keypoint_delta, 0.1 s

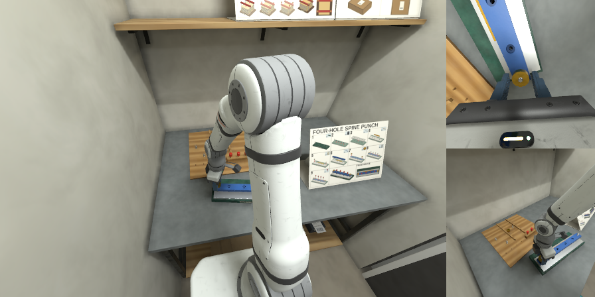R -26 613 436, 0 100 0, -28 0 -96, 41. Base. Camera 692, 0 67 74, 100 0 0

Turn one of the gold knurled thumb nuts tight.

R500500500471500501530500499 B500500500
